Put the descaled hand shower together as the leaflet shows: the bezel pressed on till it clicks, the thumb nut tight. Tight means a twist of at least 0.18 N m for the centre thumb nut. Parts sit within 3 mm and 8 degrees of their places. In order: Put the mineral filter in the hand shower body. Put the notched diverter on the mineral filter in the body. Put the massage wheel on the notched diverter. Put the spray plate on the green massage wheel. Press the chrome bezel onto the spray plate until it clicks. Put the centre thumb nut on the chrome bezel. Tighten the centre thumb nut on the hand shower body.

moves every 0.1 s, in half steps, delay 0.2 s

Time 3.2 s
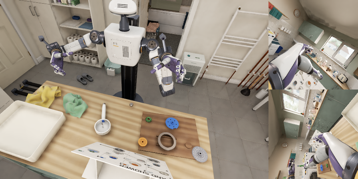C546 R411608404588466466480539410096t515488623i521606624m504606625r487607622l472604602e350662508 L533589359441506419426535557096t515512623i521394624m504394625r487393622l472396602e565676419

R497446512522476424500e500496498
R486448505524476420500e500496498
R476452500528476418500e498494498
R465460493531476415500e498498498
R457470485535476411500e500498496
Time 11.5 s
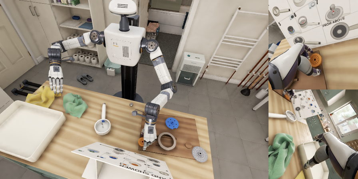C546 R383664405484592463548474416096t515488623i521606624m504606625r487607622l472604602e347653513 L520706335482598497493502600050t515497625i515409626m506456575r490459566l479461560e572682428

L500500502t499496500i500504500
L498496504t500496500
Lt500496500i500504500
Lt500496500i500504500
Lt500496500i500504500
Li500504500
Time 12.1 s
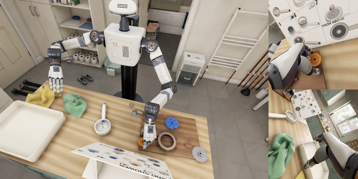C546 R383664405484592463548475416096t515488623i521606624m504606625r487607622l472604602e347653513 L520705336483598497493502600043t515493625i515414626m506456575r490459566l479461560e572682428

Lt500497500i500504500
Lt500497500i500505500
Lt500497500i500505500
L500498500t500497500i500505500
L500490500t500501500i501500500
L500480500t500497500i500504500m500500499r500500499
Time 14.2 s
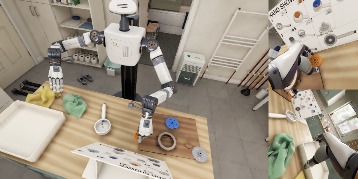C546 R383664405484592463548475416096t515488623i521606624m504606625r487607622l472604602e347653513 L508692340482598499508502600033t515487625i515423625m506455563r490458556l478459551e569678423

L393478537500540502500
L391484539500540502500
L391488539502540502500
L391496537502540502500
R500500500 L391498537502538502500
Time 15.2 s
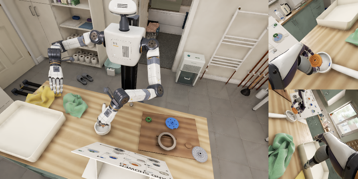C546 R382664405484592463548475416096t515488623i521606624m504606625r487607622l472604602e347653513 L456689359484598513566501575034t515487625i515423625m506455563r490458556l478459551e541677414

L498506500
hold
L500500500
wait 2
L500508496
L498518494502500502500
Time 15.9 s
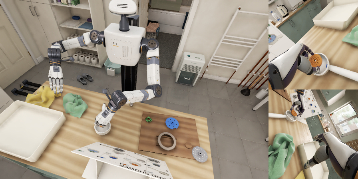C546 R383664405484592463548474416096t515488623i521606624m504606625r487607622l472604602e347653513 L455691359483598513567502574034t515487625i515423625m506455563r490458556l478459551e541678415

L498530496
L500536500
L500540500
L500540500
L500536500
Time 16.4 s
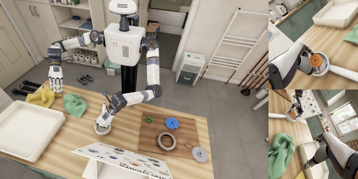C546 R383664405484592463548475416096t515488623i521606624m504606625r487607622l472604602e347653513 L455698358483597514567501574034t515487625i515423625m506455563r490458556l478459551e541681417

L500528500
L500514500
hold
hold
hold
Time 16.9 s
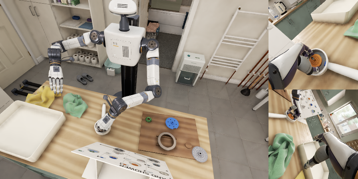C546 R383664405484592463548475416096t515488623i521606624m504606625r487607622l472604602e347653513 L455705358483598514567501574034t515487625i515423625m506455563r490458556l478459551e541683419

L500496500t500493499i501506499
L500494500t499500500i500501500
L500490500t500502500i500498500
L500484500t500504500i500496500
L500464500i500496500
L502442500t500502500i500496500m500500502r500500501l500501501
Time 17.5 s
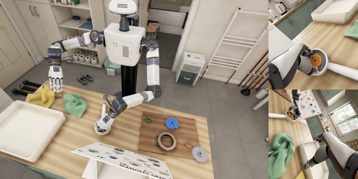C546 R383664405484592463548475416096t515488623i521606624m504606625r487607622l472604602e347653513 L455703358483598514567501574036t515489625i515421625m506455563r490458556l478459551e541682418

L510422501500496500500t500499500m500501505r500500502l501502503
L520418502500490500500m500502507r500501506l501502505
L543442507498478500500m500501507r500501504
L565474509498468500500m500500506e553506510
L577496512500462500500r500500502l500500502
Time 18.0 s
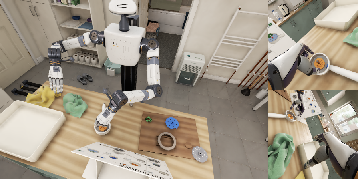C546 R383664405484592463548474416096t515488623i521606624m504606625r487607622l472604602e347653513 L458687359482598512563502577039t515490624i515417625m506457569r490459561l479461555e543677415

L579500512500460502500
L577502512498460500500r500500502l500500502
L577502512498460500500r500500502
L577502512498460500500r500500502l501500502
L575500512500462500500
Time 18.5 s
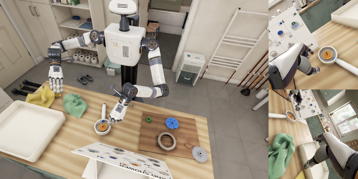C546 R383664405484592463548474416096t515488623i521606624m504606625r487607622l472604602e347653513 L477685361478597503533504594039t515490624i515417625m506456574r490459564l478461558e558682422

L577500512500462498500r500501501
L575502512498460498500r500501501
L575502512498460498500
L575502512500462500500
L575500512500462500500
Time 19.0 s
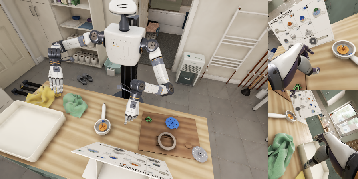C546 R383664405484592463548474416096t515488623i521606624m504606625r487607622l472604602e347653513 L497685364478597494498506600039t515490624i515417625m506456574r490460566l479461560e569685429

L575502512498460498500
L575502512498460498500
L575502512500460498500e532496520
L575500510500460498500
L575500510500460498500
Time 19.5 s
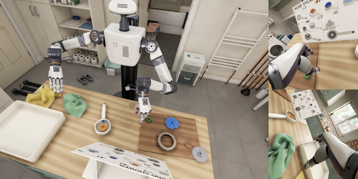C546 R383664405484592463548474416096t515488623i521606624m504606625r487607622l472604602e347653513 L517686367482597485464507593039t515490624i515417625m506456574r490460566l479461560e577686435

L575502510500462498500
L575502512500460498500
L575500512498460496500
L573500510498460496500e541474511
L573502510500462498500e578422500
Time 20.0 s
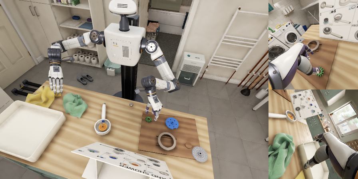C546 R383664405484592463548474416096t515488623i521606624m504606625r487607622l472604602e347653513 L537686369489597479434508574039t515490624i515417625m506456574r490460566l479461560e583685440

L575500510500462498500e594386495
L577500512500460498500e582384497
L575500510500460498500e560398501
L573500510500460498500e544412504
L569500509500462500500e535426507
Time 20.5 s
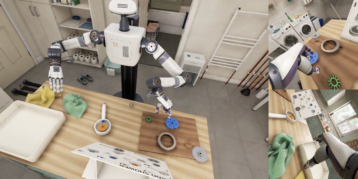C546 R383664405484592463548475416096t515488623i521606624m504606625r487607622l472604602e347653513 L556686372500597476412511547039t515490624i515417625m506456574r490460566l479461560e602662440

L559500507500470500500e525444508
L543500507502480500500e515464507
L522500504502488498500e506482502
Le502496500
L500500498500500500500
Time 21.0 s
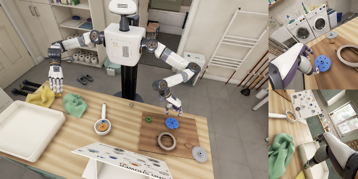C546 R383664405484592463548474416096t515488623i521606624m504606625r487607622l472604602e347653513 L571686374507597477403512522039t515490624i515417625m506456574r490460566l479461560e608649442

hold
hold
Li500499500
Lt500505501i500493501
Lt500513500i500485500
Lt500518499i500482498
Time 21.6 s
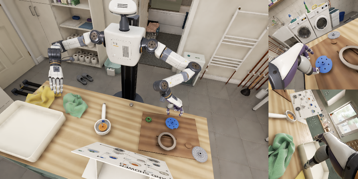C546 R383664405484592463548475416096t515488623i521606624m504606625r487607622l472604602e347653513 L572686374507597477403512521039t515490625i515416626m506456574r490460566l479461560e608649442

Lt500516498i500486498
Lt500510498
hold
hold
hold
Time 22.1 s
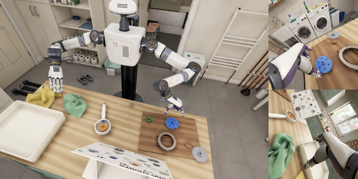C546 R383664405484592463548475416096t515488623i521606624m504606625r487607622l472604602e347653513 L572686374507597477403512521071t515511623i515395624m506456574r490460566l479461560e608649442

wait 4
L500510498502500502500t500486501i500508501
L502522494t500484500i500512501
L503532488504500504500t500485496i500511500
L505540486506500504500t500489490
L503546486508500505500t501488484i500508488
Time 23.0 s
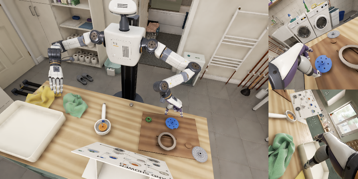C546 R383664405484592463548474416096t515488623i521606624m504606625r487607622l472604602e347653513 L572689373506597478403511521051t515498624i515407627m506456574r490460566l479461560e608650442

L503548484506500506500t501489487i501512482
L505546484506500504500t501487492i501510484
L505542488506500504500i502509493
L501536492t500496499i501509498
L500528496i500505500
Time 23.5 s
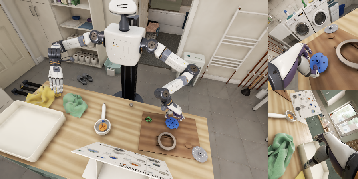C546 R383664405484592463548475416096t515488623i521606624m504606625r487607622l472604602e347653513 L573701369502599484403506522025t517479607i516423608m506456574r490460566l479461560e606654441

L500524498i500504500
L500520500
L500514500i500501500
L500506500t501497500i501503499r500500499l500500499
Lt501494499i501506498m500500497r500500497l500500498
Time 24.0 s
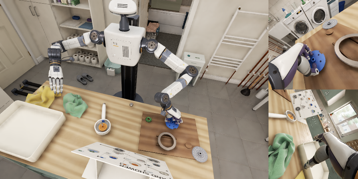C546 R383664405484592463548474416096t515488623i521606624m504606625r487607622l472604602e347653513 L573708368501599485403505522018t516477606i517431608m506456574r490460566l479461560e605656441

Lt501494499i501506498l501500497
Lt500501501i499497501m500500501r500500501l500500501
Lt500503501
hold
L502502500t500497501i500505501
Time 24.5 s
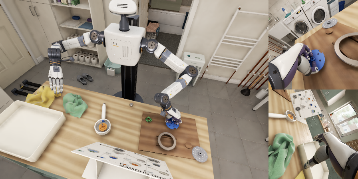C546 R383664405484592463548475416096t515488623i521606624m504606625r487607622l472604602e347653513 L573708368501599485403505522013t517473605i517434607m506456573r490460565l479461558e605656441

L502502498i500505500
L504502498i501505500
Lt500497500i501506499
hold
Lt500498500i500501500
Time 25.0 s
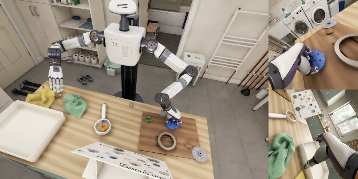C546 R383664405484592463548474416096t515488623i521606624m504606625r487607622l472604602e347653513 L573708368501599485403505522009t517471606i518437608m506456574r490460566l479461560e605656441

Lt500502500i500501499
Lt500499499i500503498m500500499r500500499l500500499
Li501505498m500500497r500500497l501500497
Lt501497499
Lm500500497r500500497l501499497
Lm500500497r500500497l501500497
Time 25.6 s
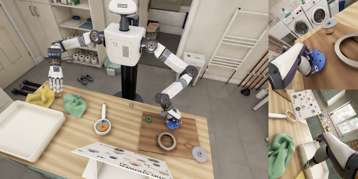C546 R383664405484592463548475416096t515488623i521606624m504606625r487607622l472604602e347653513 L573708368501599485403505522006t518469606i518440607m506456572r490460563l479461557e605656441

L500494500t500498499m500500497l500500498
L500480500m500500497r500500497l500500498
L500464498
L498452500i500505498m500500497r500499498l500499498
L498460502t499499499i500504498m500499498
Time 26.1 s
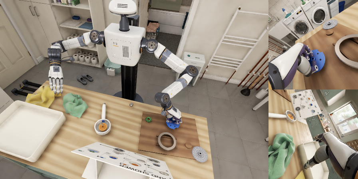C546 R383664405484592463548475416096t515488623i521606624m504606625r487607622l472604602e347653513 L573704368501599485403505522005t518468606i518440608m507456567r490460559l479461554e605655441

Lt499500500i501503499r500498500l500499500
Lm500500501
L500500498m500501502r500499501l500500502
Li500503499r500500501
L498498500500502500500
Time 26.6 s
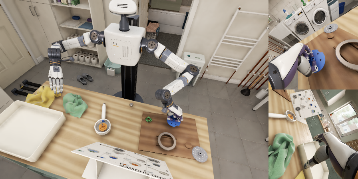C546 R383664405484592463548475416096t515488623i521606624m504606625r487607622l472604602e347653513 L573699368501599485403505522006t518469606i519440608m507456566r490458559l478460553e605654440

L490498499500510500500
L478498498500520500500e502490498
L464496497500528500500
L458494497500536500500
L454492496500540500500
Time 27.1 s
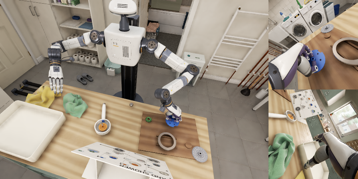C546 R383664405484592463548475416096t515488623i521606624m504606625r487607622l472604602e347653513 L569698368500599485406505534006t518469606i518440608m507456567r490458560l478460554e606653440

L454492496500540500500
L452494496500538500500
L454494496500540500500
L452492496500540500500
L454492496500540500500
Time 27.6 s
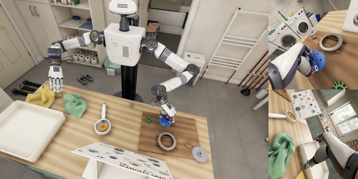C546 R383664405484592463548475416096t515488623i521606624m504606625r487607622l472604602e347653513 L556697367495599487424505564006t518469606i518440608m507456567r490458560l478460554e606652440

L452492496500540502500
L454492496500540502500
L454492496500538500500
L454494496500538500500
L451494494500540500500
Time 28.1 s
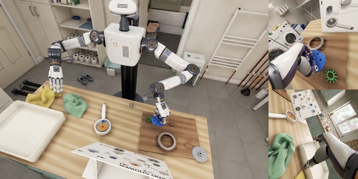C546 R383664405484592463548475416096t515488623i521606624m504606625r487607622l472604602e347653513 L544695366491599490451505587006t518469606i518440608m507456567r490458560l478460554e606652440

L451494494500540500500
L454492496500540500500
L454492496498540502500e495494492
L454492496498538502500
L454494496500538500500
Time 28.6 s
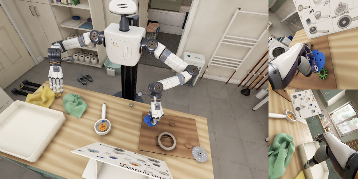C546 R383664405484592463548475416096t515488623i521606624m504606625r487607622l472604602e347653513 L531693365488599493484505599006t518469606i518440608m507456567r490458560l478460554e604652437

L453494494500540500500
L451494494500540500500
L452494496500540500500
L454494496500540500500
L454496496500540502500
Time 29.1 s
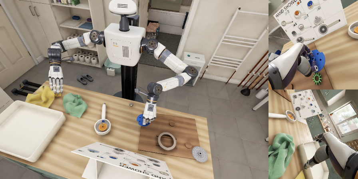C546 R383664405484592463548475416096t515488623i521606624m504606625r487607622l472604602e347653513 L519691364487599498520505598006t518469606i518440608m507456567r490458560l478460554e601653433

L456498496498536502500
L472498496498522500500
hold
hold
hold
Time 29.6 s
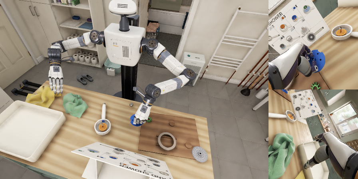C546 R383664405484592463548475416096t515488623i521606624m504606625r487607622l472604602e347653513 L510691363487599501543505590006t518469606i518440608m507456567r490458560l478460554e597655430

L500500500
L496500498500504500500
L480500498500516500500
L464500497500530500500
L452500496500538500500
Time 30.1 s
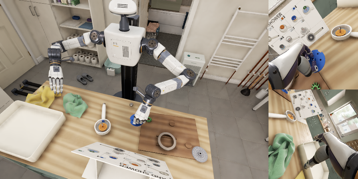C546 R383664405484592463548475416096t515488623i521606624m504606625r487607622l472604602e347653513 L509691363487599501547505588006t518469606i518440608m507456567r490458560l478460554e596655429

L451500494500540500500
L451500494500540500500
L452500496500540500500
L452500496500540500500
L452500496500540502500
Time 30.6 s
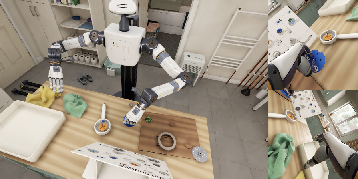C546 R383664405484592463548475416096t515488623i521606624m504606625r487607622l472604602e347653513 L497691362488599506574505567006t518469606i518440608m507456567r490458560l478460554e587657422

L452500496500538500500e453500470
L451500494498538500500
L451500494498538500500
L452502496500540500500
L452500496500540500500t499498499
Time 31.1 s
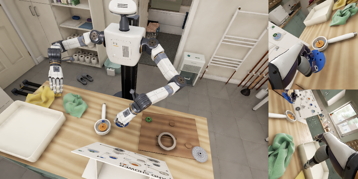C546 R383664405484592463548475416096t515488623i521606624m504606625r487607622l472604602e347653513 L484691360491599509593505537006t518469606i518440608m507456567r490458560l478460554e574658414

L452500496500540500500t499497498i501505498l501500499
L452500496500540500500m500499499r500500499
L452500496500540500500t499497498i501506498l500499499
L452502496498538500500m500499498r499499498l500499499
L452502496498538500500
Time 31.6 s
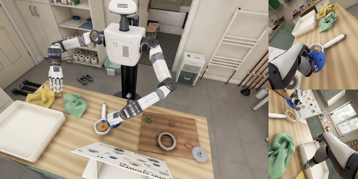C546 R383664405484592463548475416096t515488623i521606624m504606625r487607622l472604602e347653513 L472691360494599512600505502005t517468606i518440608m506456566r490459559l479460554e556657407

L452500496500538500500l500500499
L451500494500540500500
L451502494500538500500
L454506496498536500500
L466516499498528500500
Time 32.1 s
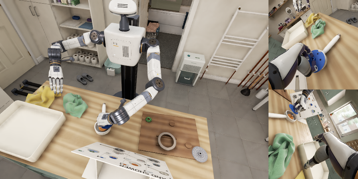C546 R383664405484592463548475416096t515488623i521606624m504606625r487607622l472604602e347653513 L459692358498599513594506467005t517468606i518440609m507455565r490458558l478459552e532652403

L480524500500518500500t499499499i501505498
L492522499500508498500i501504498m500501501r500500501l501500501
L498512498m500501502r500501502
Lt500499499l501501502
Lm500500502
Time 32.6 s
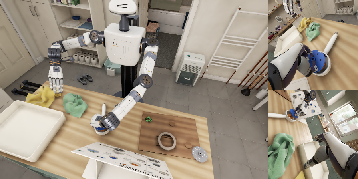C546 R383664405484592463548475416096t515488623i521606624m504606625r487607622l472604602e347653513 L454696358501599513588506454005t517468606i518440609m507456566r490458559l479459553e518648404

hold
hold
L500506502500494502500
L500512506502490504500
L502522506502492504500
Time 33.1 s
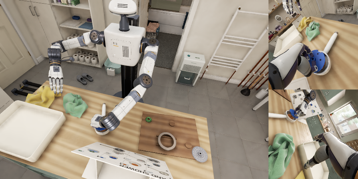C546 R382664405484592463548474416096t515488623i521606624m504606625r487607622l472604602e347653513 L454696358500599513589506455005t517468606i518440609m507456568r490459560l479460554e519649404

L502528502
L500534500
L498538500
L500536500
L500526500
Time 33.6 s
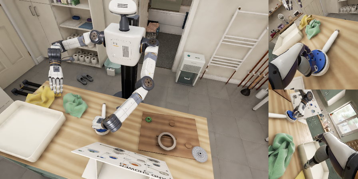C546 R382664405484592463548475416096t515488623i521606624m504606625r487607622l472604602e347653513 L454704359498599514591508458005t517468606i518440609m507456568r490459560l479460554e521653405

L500514500
hold
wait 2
L500500500i500502499
L500498500t499500500i500501500
L500496500t500502500i500498500
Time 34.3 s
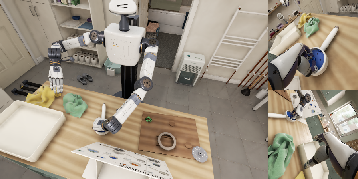C546 R383664405484592463548474416096t515488623i521606624m504606625r487607622l472604602e347653513 L454707359498599514591508458005t517468606i518440609m507456568r490459560l479460554e519654406

L500490500t500504500i500496500
L500470500t500504500
L502446498e521480492
L500424500t501500500i499498499m500500502r500500502l500500502e523470488
L506416502498500500500t500499500m500500504r500501503l500501502e529472488
